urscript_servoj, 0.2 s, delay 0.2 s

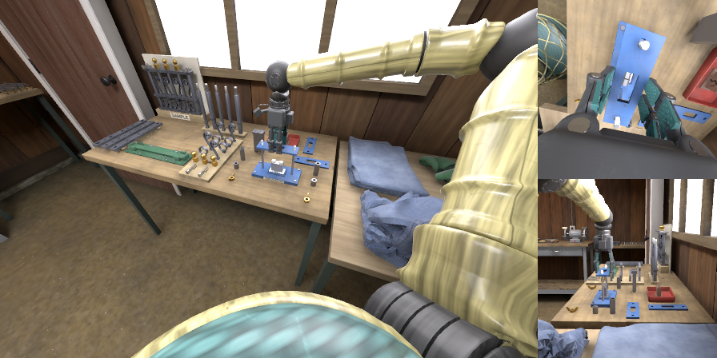R joints 141 49 44 111 -62 -77 -4, 669 -280 149, 0 0 -100, 76 -65 0, 50. Torso joints 459. Base. Head -21 42. Camera 128 -31 514, 69 -27 -67, -37 -93 0
servoj([2.4653, 0.8485, 0.7662, 1.9410, -1.0761, -1.3407, -0.0676])
rq_move(142)
set_torso([0.459])
set_base([0.000, 0.000, 0.0000])
set_head([-0.3747, 0.7386])

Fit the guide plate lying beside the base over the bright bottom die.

servoj([2.4052, 0.8536, 0.7434, 1.9734, -1.1383, -1.2698, -0.0372])
rq_move(173)
set_base([0.000, 0.000, -0.0002])
